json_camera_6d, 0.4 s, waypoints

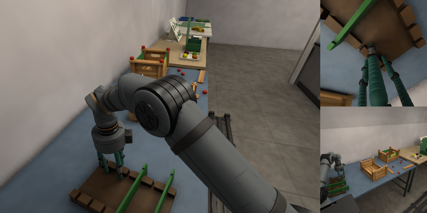R -164 233 629, -2 83 56, -41 50 -76, 56. Base. Camera 1361, 3 -82 -56
{"arm": {"position": [-0.164, 0.233, 0.629], "rotation": [0.913, 0.246, -0.327, -0.408, 0.502, -0.763], "gripper": 0.056}, "base": [0.000, 0.000, 0.000]}

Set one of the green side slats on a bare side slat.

{"arm": {"position": [-0.164, 0.233, 0.628], "rotation": [0.913, 0.248, -0.325, -0.408, 0.502, -0.762], "gripper": 0.029}, "base": [0.000, 0.000, 0.000]}
